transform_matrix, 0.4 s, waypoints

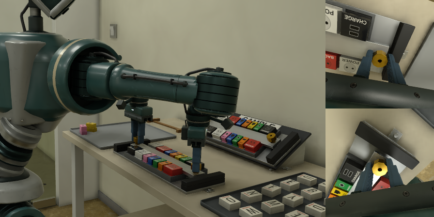R 350 -309 55, 1 0 -100, -80 -59 0, 28. L 405 13 54, 0 1 -100, 13 99 1, 29. Base. Camera -486 -1017 435, 69 70 -19, 72 -70 3
right matrix: 0.594 -0.804 0.006 0.350 -0.804 -0.594 -0.004 -0.309 0.007 -0.003 -1.000 0.055; gripper: 0.028
left matrix: -0.991 0.131 -0.003 0.405 0.131 0.991 0.006 0.013 0.004 0.006 -1.000 0.054; gripper: 0.029
base: 0.000 0.000 0.000

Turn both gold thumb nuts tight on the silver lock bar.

right matrix: 0.425 -0.905 0.010 0.350 -0.905 -0.425 0.003 -0.307 0.002 -0.011 -1.000 0.055; gripper: 0.019
left matrix: -0.945 0.326 -0.008 0.405 0.326 0.945 0.007 0.013 0.010 0.004 -1.000 0.054; gripper: 0.019
